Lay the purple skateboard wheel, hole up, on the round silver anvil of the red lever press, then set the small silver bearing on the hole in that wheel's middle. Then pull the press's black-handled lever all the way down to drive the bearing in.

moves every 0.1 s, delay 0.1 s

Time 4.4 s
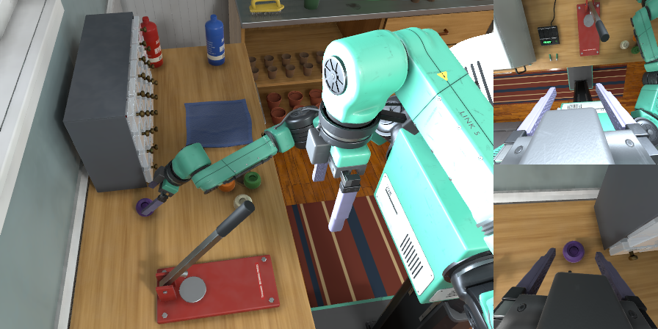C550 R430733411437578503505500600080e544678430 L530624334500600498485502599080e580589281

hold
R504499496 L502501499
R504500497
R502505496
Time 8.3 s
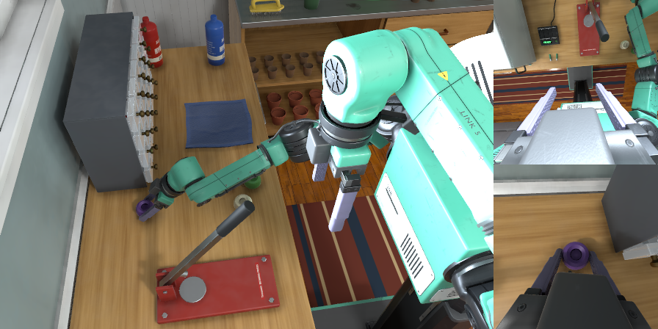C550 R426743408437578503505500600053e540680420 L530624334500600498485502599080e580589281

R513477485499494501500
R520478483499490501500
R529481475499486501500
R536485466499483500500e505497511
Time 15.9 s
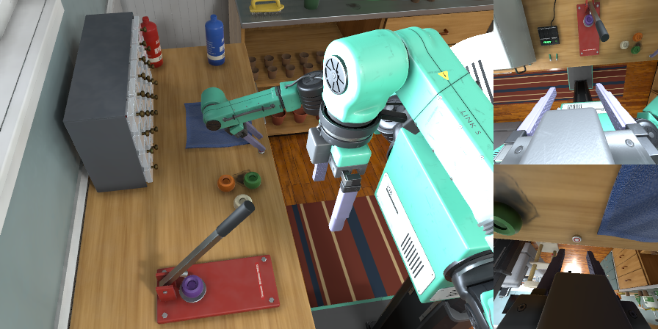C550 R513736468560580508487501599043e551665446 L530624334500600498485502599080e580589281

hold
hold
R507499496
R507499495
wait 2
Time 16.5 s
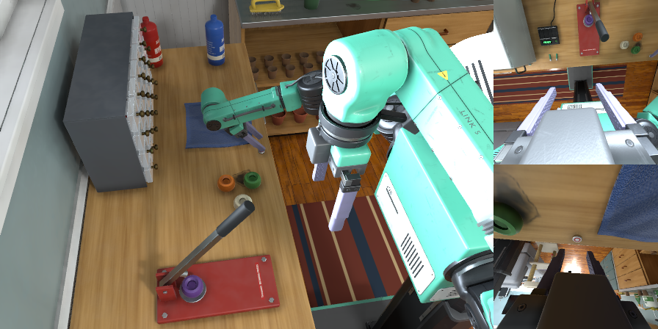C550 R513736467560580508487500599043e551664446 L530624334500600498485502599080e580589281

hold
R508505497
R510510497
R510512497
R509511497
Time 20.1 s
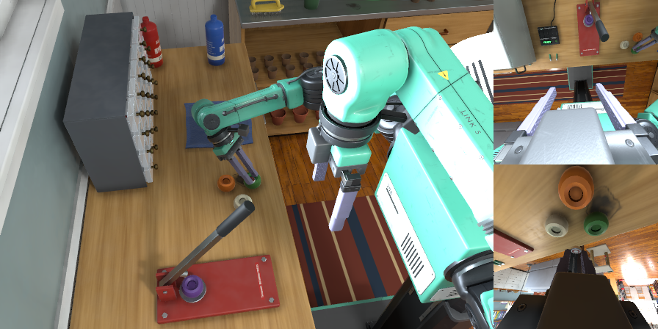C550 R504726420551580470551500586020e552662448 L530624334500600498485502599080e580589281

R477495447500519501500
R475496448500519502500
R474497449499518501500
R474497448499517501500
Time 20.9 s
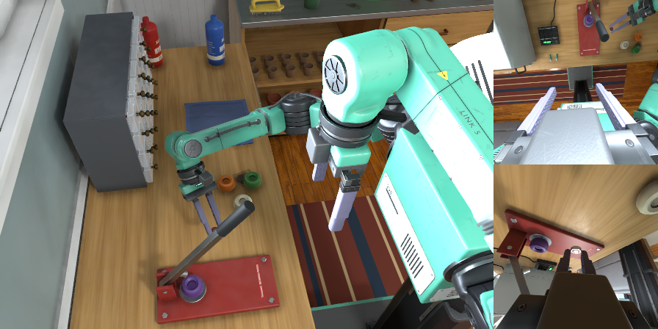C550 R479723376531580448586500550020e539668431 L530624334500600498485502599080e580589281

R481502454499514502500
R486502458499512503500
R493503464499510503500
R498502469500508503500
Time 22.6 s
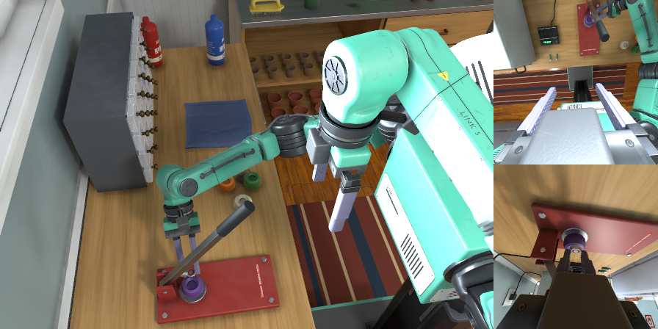C550 R467728352513580442598499521020e533672416 L530624334500600498485502599080e580589281

R511492477
R511495476
R510498480
R510498484498496503500
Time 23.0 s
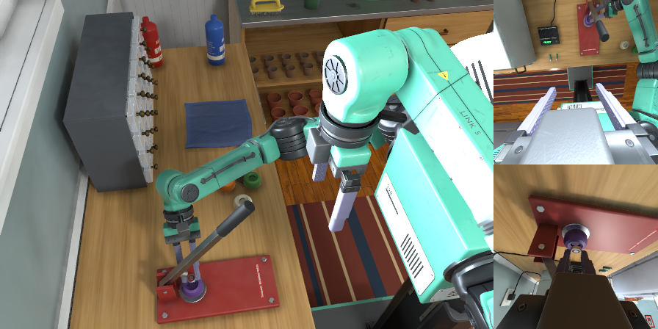C550 R468729348513580442598499521020e533672414 L530624334500600498485502599080e580589281

R510497488
hold
R510492489498496502514
R510491488
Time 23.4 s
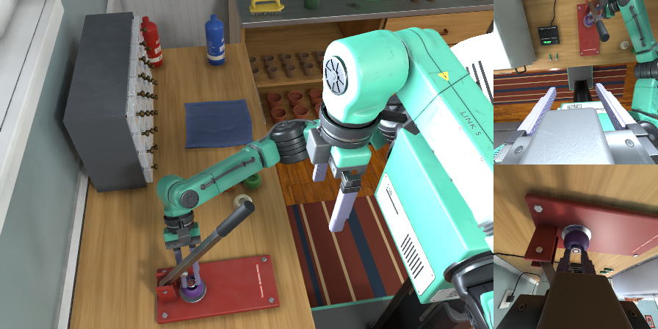C550 R468731347513580442598500521020e533673413 L530624334500600498485502599080e580589281

hold
hold
hold
hold
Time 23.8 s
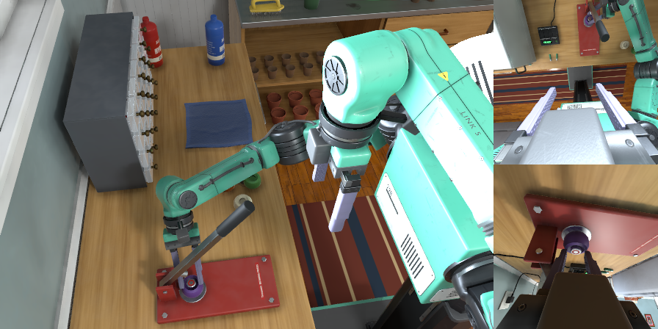C550 R467732347514580442598499522034e533673412 L530624334500600498485502599080e580589281

R510485496
R510479504
R511472512496497503500
R512465516493497503500e498489509
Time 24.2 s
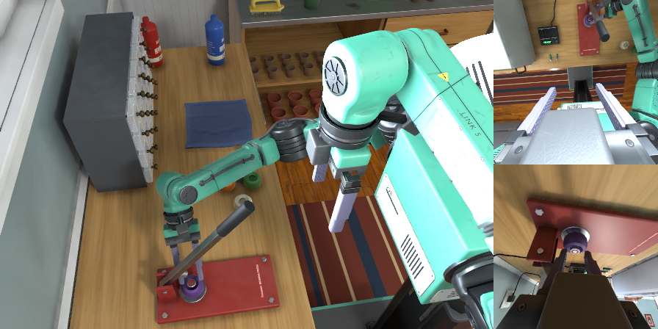C550 R468730350514580442598499521034e533673415 L530624334500600498485502599080e580589281

R515456517488495504500
R517449516484493506503
R519446511482490506500
R520445506483488506511
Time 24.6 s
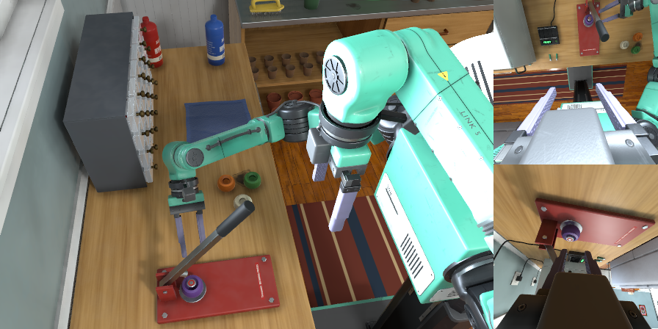C550 R470715361512572431597505523034e538670429 L530624334500600498485502599080e580589281

R522446501484486507500
R524447498485485508508
R525448495486485508500
R525448494486486507509
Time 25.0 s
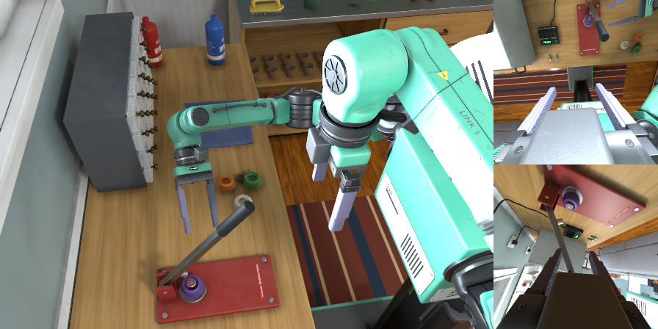C550 R477693364519556420591520536053e541668435 L530624334500600498485502599080e580589281

R525450493486487508500e487491488
R525454492486488509500
R524461493486491508500
R521470494487494507500
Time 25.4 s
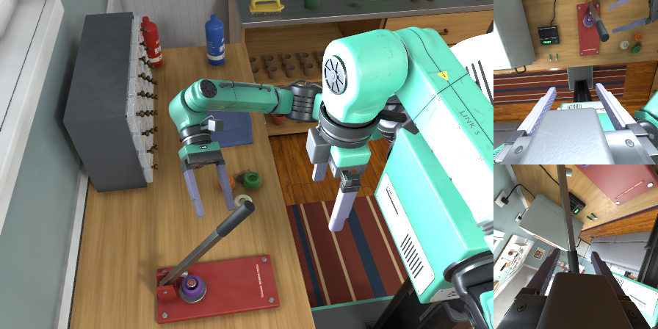C550 R487672361529544415579538547062e542665437 L530624334500600498485502599080e580589281

R517481493489497507500
R515491491491499506500
R513500486
R511506480498500501500
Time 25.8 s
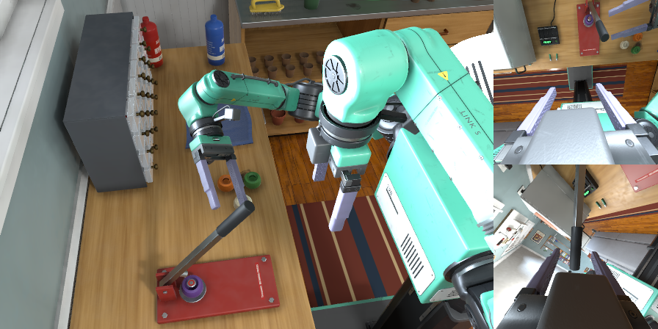C550 R494664358531533411572553545062e545666440 L530624334500600498485502599080e580589281

R509508479
R508506481
R507505486
R506503491
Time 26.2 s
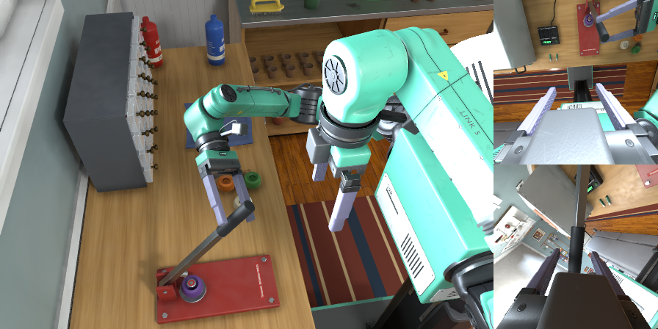C550 R497666350531532411571554544062e545669439 L530624334500600498485502599080e580589281

R504502496
hold
hold
R502500501499500500460
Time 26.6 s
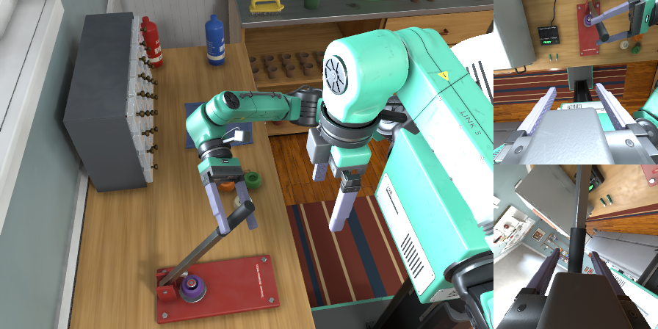C550 R498667347531532411571554544062e545670438 L530624334500600498485502599080e580589281

R502500501499500500460
R502500500500501500460
R502499500500501500460
R502499501500500501475
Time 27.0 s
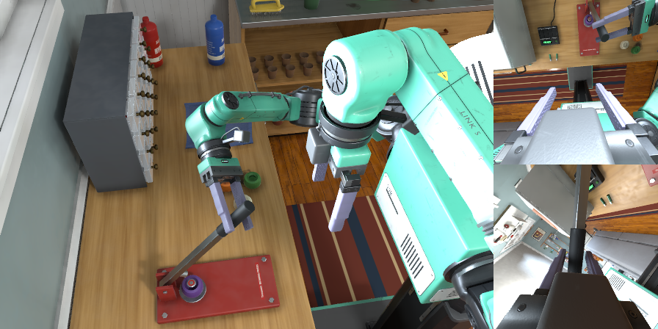C550 R498667347531532410572554544025e545670438 L530624334500600498485502599080e580589281

hold
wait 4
R502500502
hold
hold
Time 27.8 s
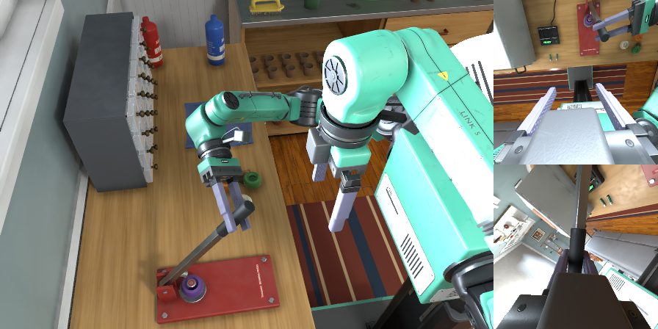C550 R498667347531532411571554544026e545670438 L530624334500600498485502599080e580589281

hold
R509505503499500503500
R516511504497500506500
R524518506496499509500
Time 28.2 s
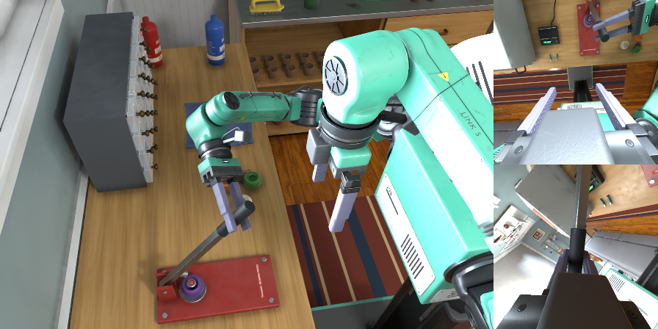C550 R498668347531532410571555544026e546670439 L530624334500600498485502599080e580589281

R528524507496498511500
R531530507495497513500
R532534508495496515500
R531537508496496515500
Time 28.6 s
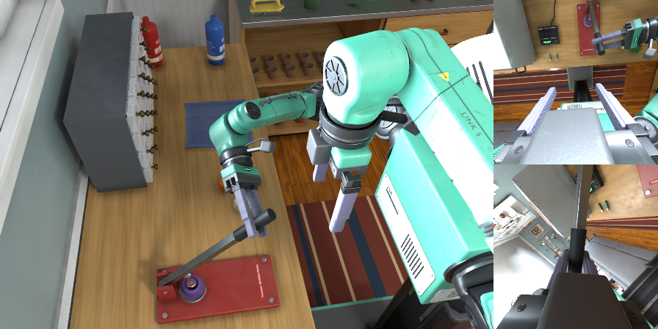C550 R509677348527531409559569541026e557672447 L530624334500600498485502599080e580589281

R529539508496497515500
R526541508496497516500e513508501
R524542508496497515500e509511497
R520541507497496514500e506516494
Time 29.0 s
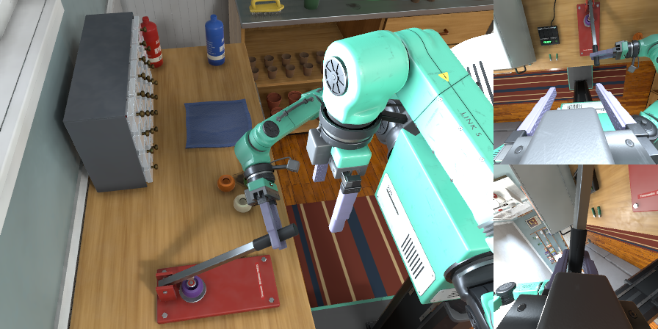C550 R520692350524531408540583539026e568671453 L530624334500600498485502599080e580589281

R517540507497496514500
R514538506498497513500
R511537505498497512500
R509534505498497511500
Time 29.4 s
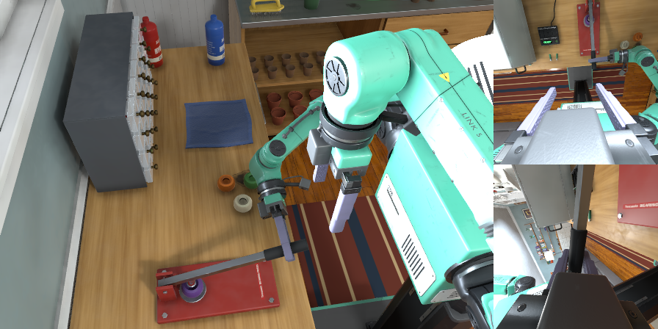C550 R526708351523531408520591536026e574673453 L530624333500600498485502599080e580589281

R507532504499497510500
R506530504499498509500
R504527504499498509500
R503524503499498508500
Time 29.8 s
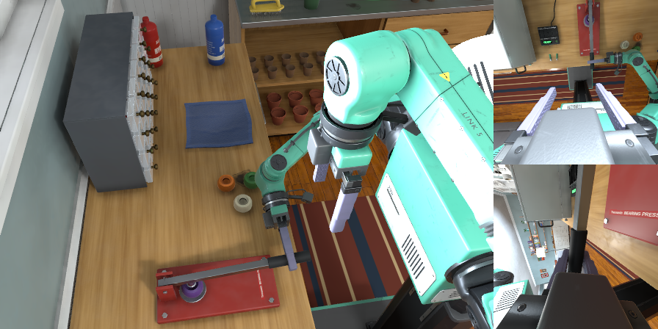C550 R528721351521532408505594534026e577679450 L530624334500600498485502599080e580589281

R503522503499498507500
R502520503499498506500
R502518503500498505500
R501514503500499504500
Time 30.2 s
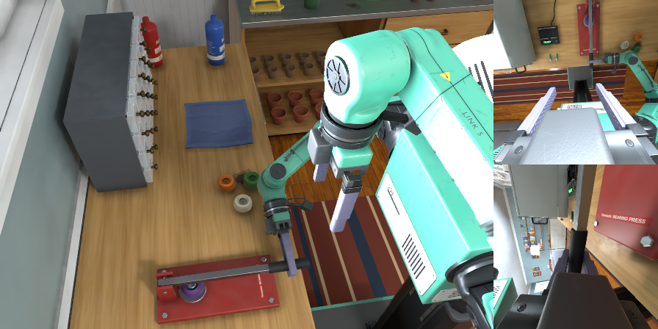C550 R529728351520532408495595532026e578683448 L531624334500600498485502599080e580589281

R501513503500499503500
hold
hold
hold
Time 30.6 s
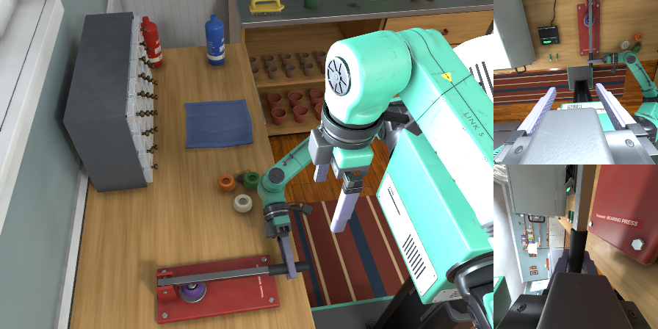C550 R529732351520533408491595531026e578684446 L531624333500600498485502599080e580589281

hold
R501505503501500501500
R501507503500500502500
R501507503
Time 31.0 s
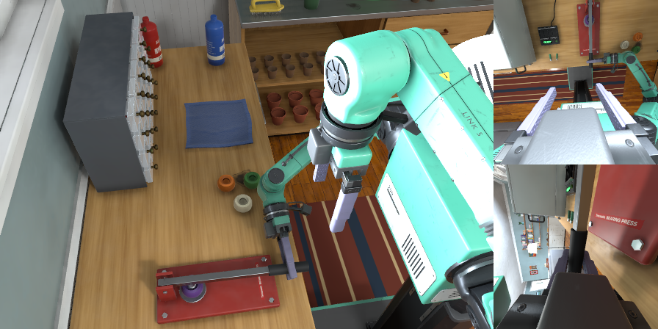C550 R529732351520533408491595531026e578685446 L531624334500600498485502599080e580589281

R501506503500500502500
R501505503
hold
hold
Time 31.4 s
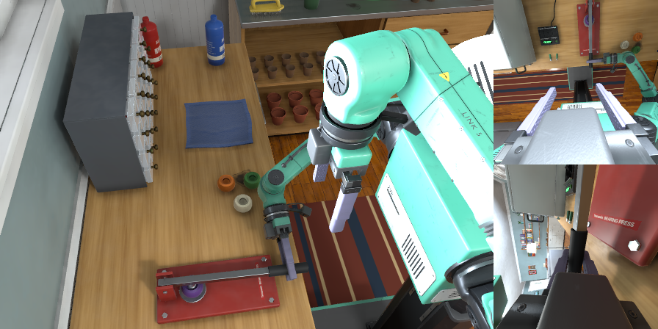C550 R529733351520533408489594531026e579685446 L530624334500600498485502599080e580589281

R501505503
R501507503501500502500
R501508503
R500509503500500503500
R500510503
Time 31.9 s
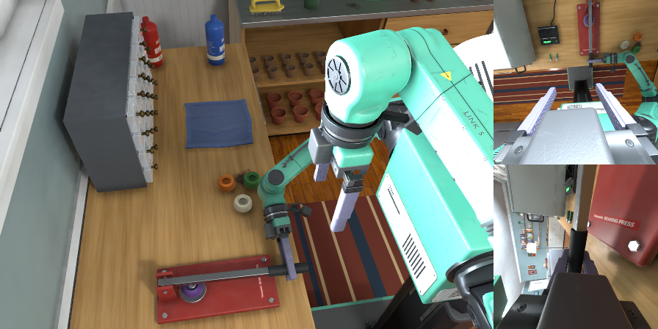C550 R529733351520532407489595531026e578685446 L531624334500600498485502599080e580589281

hold
hold
R501502503502500499500
R502494503503501496500
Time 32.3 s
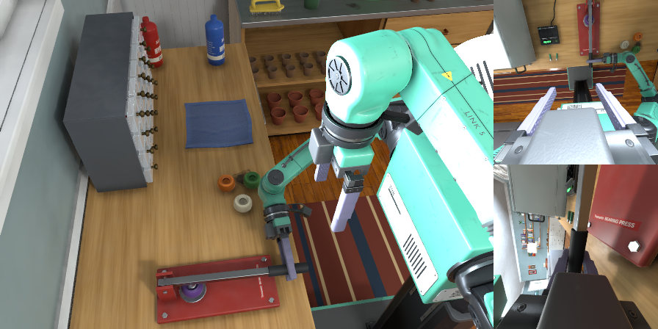C550 R529733351519532407488595530026e579686445 L531624334500600498485502599080e580589281

R502480503503502492500
R501471503503503489500
R498463503503504487500
R496457503503505486500
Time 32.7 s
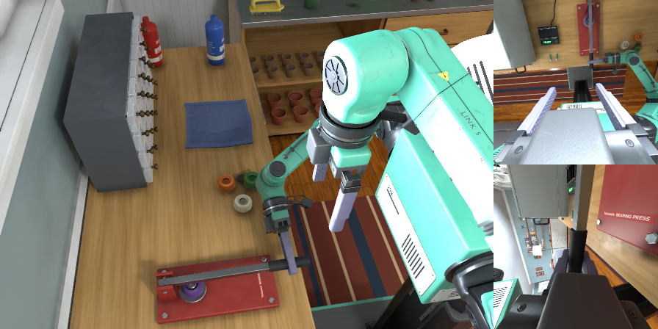C550 R529723351522532408502594534026e577681449 L530624334500600498485502599080e580589281

R492455503503505485500
R489455502503504484500
R486455502503505484500
R483456501504505484500
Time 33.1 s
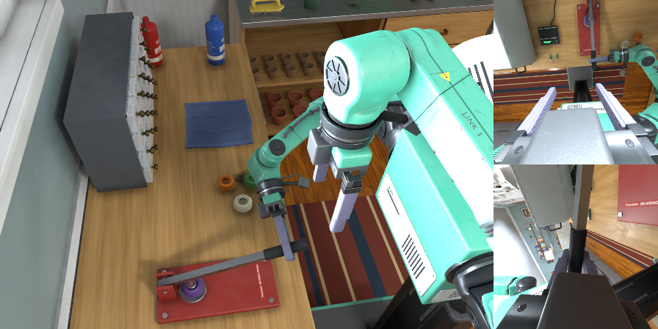C550 R525703351525532408526589538026e573674452 L531624334500600498485502599080e580589281

R479458500504505484500
R477459500504505484500
R474462499504505484500
R473465498504504485500
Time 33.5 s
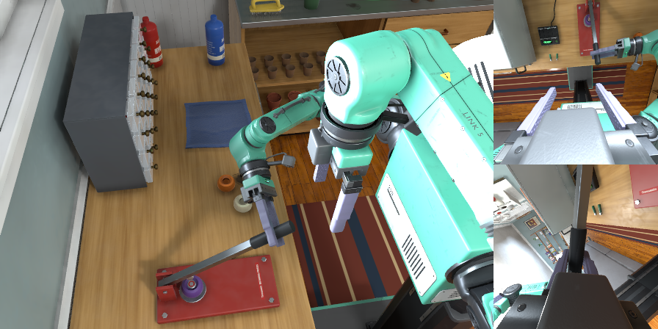C550 R516685350527532409549577542026e565672451 L531624333500600498485502599080e580589281

R473470498504504486500
R475475498504504488500
R479480499504503490500
R482485499503503492500
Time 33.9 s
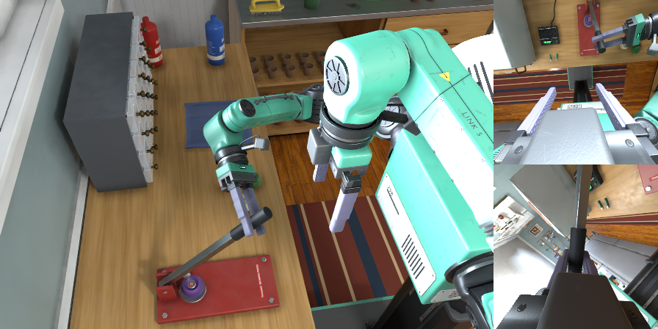C550 R504672348530532410565562544026e552672443 L530624334500600498485502599080e580589281

R487490500502502494500
R491494500501502496500
R496498501501502498500
hold
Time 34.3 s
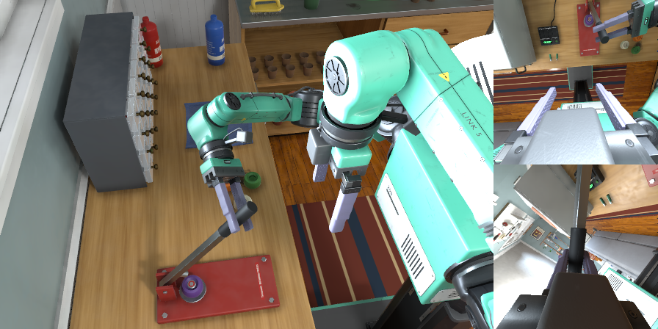C550 R499667347532531411570555545026e546671438 L530624334500600498485502599080e580589281

hold
R503500501500500500500
hold
hold
R504501501
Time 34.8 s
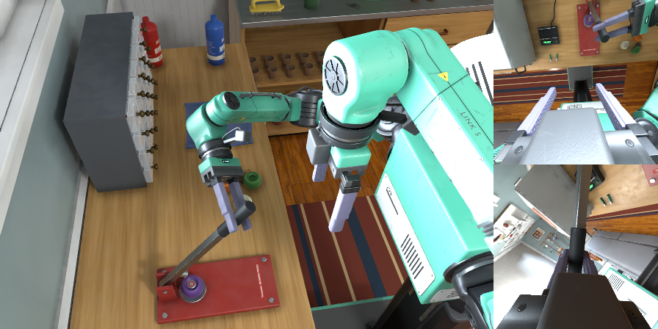C550 R498667347532531411571555544026e545670438 L530624334500600498485502599080e580589281

R504501501500500501538
hold
hold
hold
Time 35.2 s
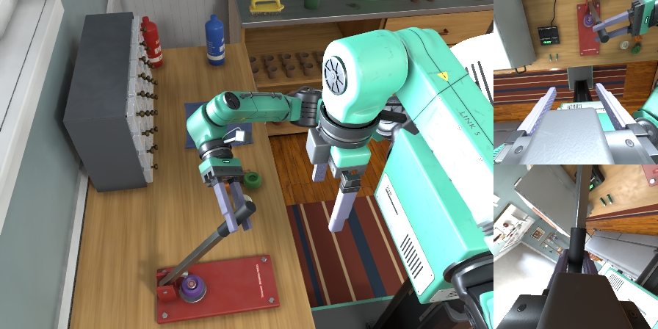C550 R498667347532531411571555544026e545670438 L530624334500600498485502599080e580589281

hold
hold
hold
hold
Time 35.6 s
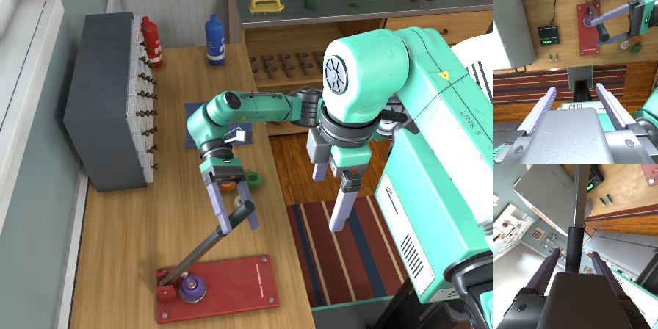C550 R499667347532532411570555545064e546670438 L530624334500600498485502599080e580589281

hold
R500499506500501500500
R498496513
R498493520
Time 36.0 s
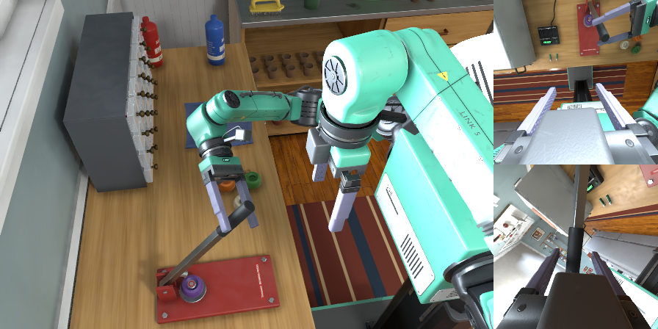C550 R498667349532532411571555545064e546670438 L530624334500600498485502599080e580589281

R499490524
R502488523
R505488518
R507490512
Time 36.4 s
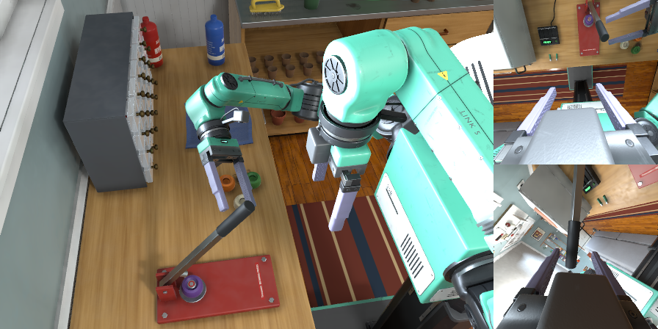C550 R497663358531532411571555545064e547668441 L530624334500600498485502599080e580589281

R509493507
R507496503
hold
hold
